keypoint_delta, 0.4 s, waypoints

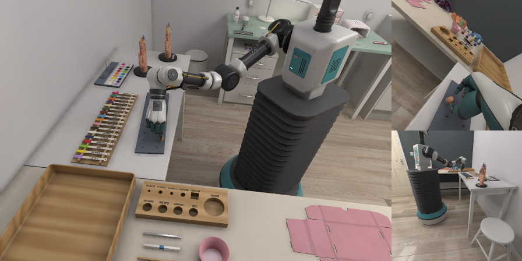R -86 683 744, 0 100 0, 4 0 -100, 14, tips 15 26 125, 15 67 125, 6 44 74, -10 40 66, -22 39 60. Base. Camera 1516, 6 66 75, 100 -8 0

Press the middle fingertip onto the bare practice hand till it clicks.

R499524501500501494500501504t500506500i500496500m500500499r500500500l500500500 B500500500
